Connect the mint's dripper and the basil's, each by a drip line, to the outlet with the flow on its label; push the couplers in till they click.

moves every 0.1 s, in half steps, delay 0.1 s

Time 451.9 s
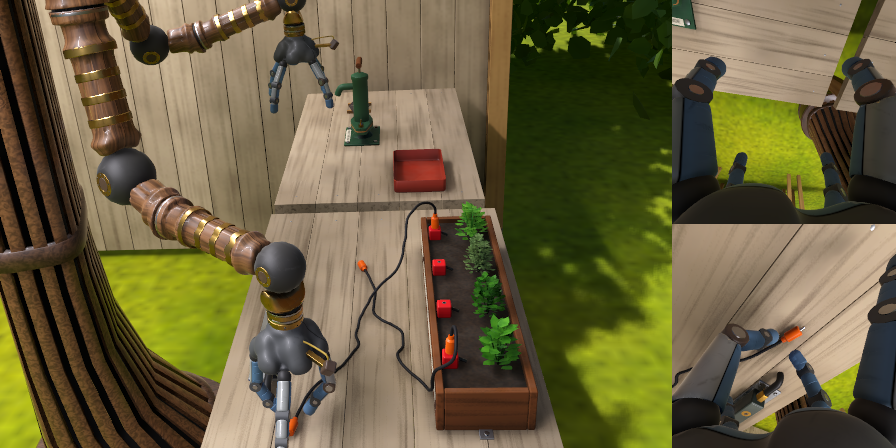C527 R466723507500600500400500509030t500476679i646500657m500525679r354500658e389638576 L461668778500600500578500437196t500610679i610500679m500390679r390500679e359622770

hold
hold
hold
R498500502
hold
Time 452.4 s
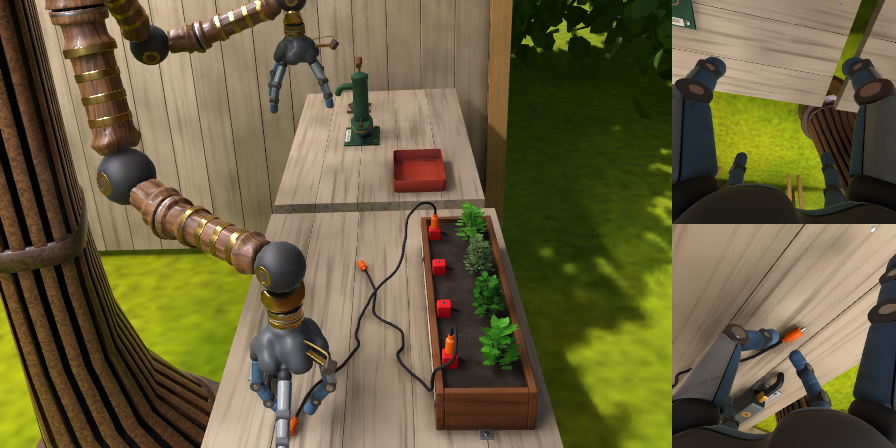C527 R466723508500600500400500508030t500476679i646500657m500525679r354500658e389638576 L461668778500600500578500437196t500610679i610500679m500390679r390500679e359622770

hold
R493498493500508500500
R489498485500518500500
R488498481500522500500e497498486
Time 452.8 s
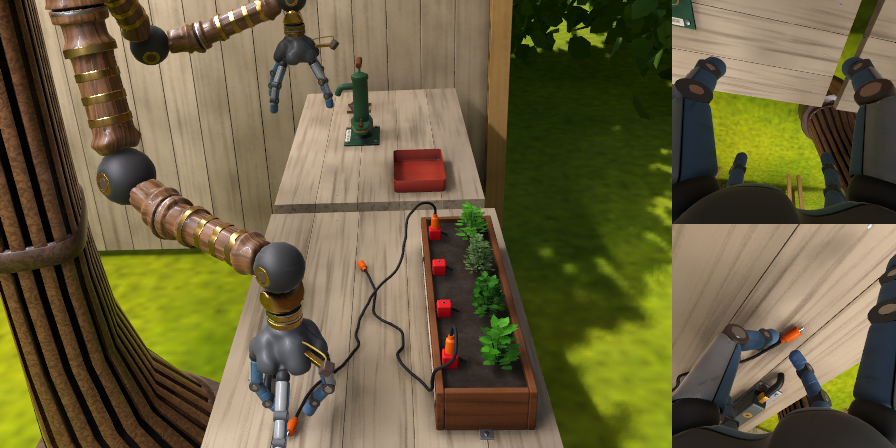C527 R465723506500600500401500515030t500476679i646500657m500525679r354500658e389638576 L461668778500600500578500437196t500610679i610500679m500390679r390500679e359622770

R488500481500520498500
R491510489500512498500
R496522498
R498522500
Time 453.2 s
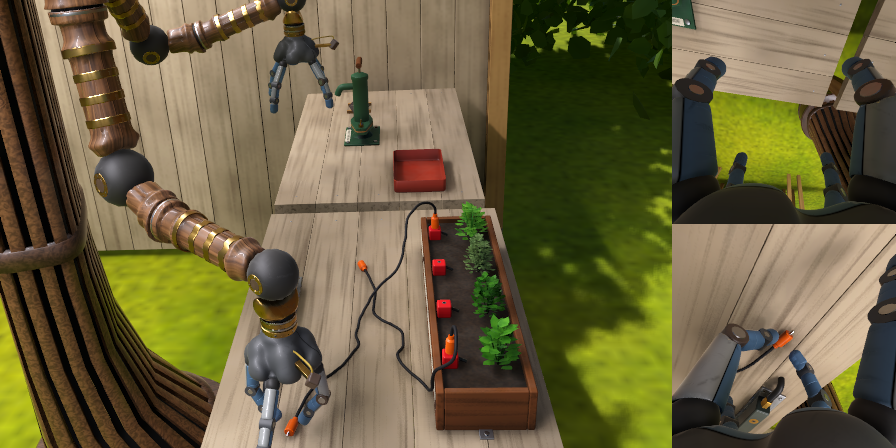C527 R464725504500600500403500525030t500476679i646500657m500525679r354500658e389638574 L461668778500600500578500437196t500610679i610500679m500390679r390500679e359622770

R498518500
R498512500500500500500
R498508500
hold
